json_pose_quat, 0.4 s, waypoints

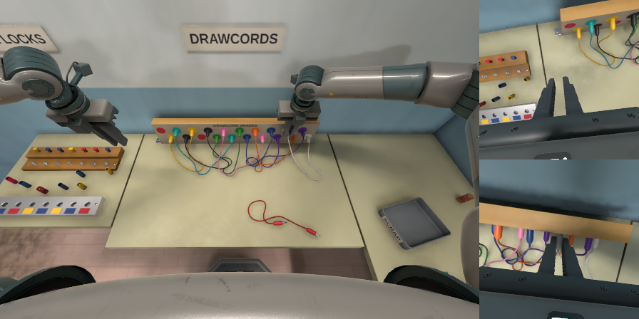R 630 -188 94, 19 0 -98, 0 -100 0, 12. L 500 368 207, 21 0 -98, 0 -100 0, 17. Base. Head 0 56. Camera 124 1 665, 56 0 -83, 0 -100 0
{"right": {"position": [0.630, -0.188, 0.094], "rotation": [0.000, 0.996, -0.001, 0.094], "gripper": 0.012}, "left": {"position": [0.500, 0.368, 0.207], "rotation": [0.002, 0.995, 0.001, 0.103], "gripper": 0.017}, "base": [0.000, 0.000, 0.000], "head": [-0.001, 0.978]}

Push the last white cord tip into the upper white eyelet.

{"right": {"position": [0.650, -0.187, 0.095], "rotation": [-0.001, 0.995, -0.001, 0.102], "gripper": 0.000}, "left": {"position": [0.501, 0.368, 0.206]}, "base": [-0.001, 0.000, 0.000]}
